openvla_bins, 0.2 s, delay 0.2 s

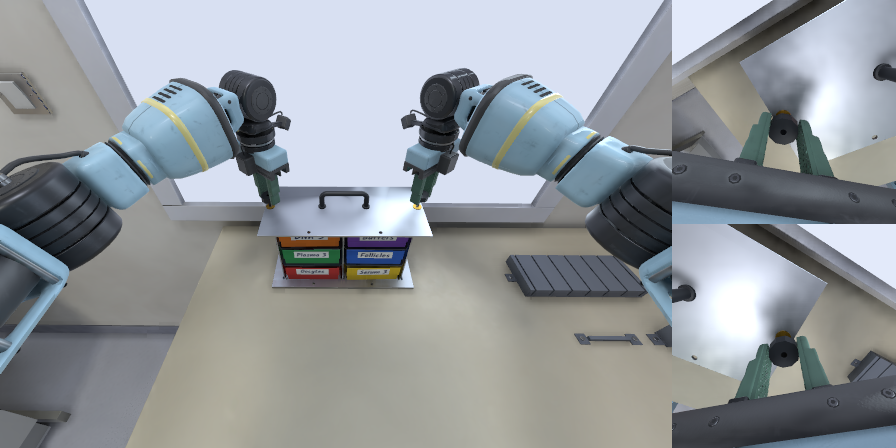R 187 -65 588, 0 73 69, 76 -44 47, 30. L -148 -64 593, -1 72 69, 76 45 -47, 30. Base. Head 0 44. Camera 594, 0 -72 -69

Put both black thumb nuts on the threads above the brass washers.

127 128 128 128 128 128 1 128 128 128 128 128 128 0 128 128 128 128 128
